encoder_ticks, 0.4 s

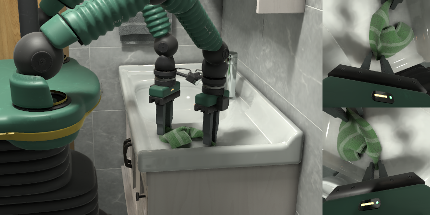R joints -10 55 19 84 -23 47 -92, 521 -6 801, -3 -2 -100, 77 64 -4, 16. L joints -9 37 8 122 -9 22 -17, 403 93 801, -2 -3 -100, -65 -76 3, 30. Torso joints 613. Base. Camera 134 -1317 1376, 17 93 -33, 98 -18 1
1933,2679,2267,3002,1789,2579,1003,16,1950,2470,2142,3439,1943,2293,1856,30,613,0,0,2048

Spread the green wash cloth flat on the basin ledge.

1938,2667,2266,3026,1787,2566,1004,6,1932,2469,2140,3442,1945,2295,1870,10,612,0,0,2048
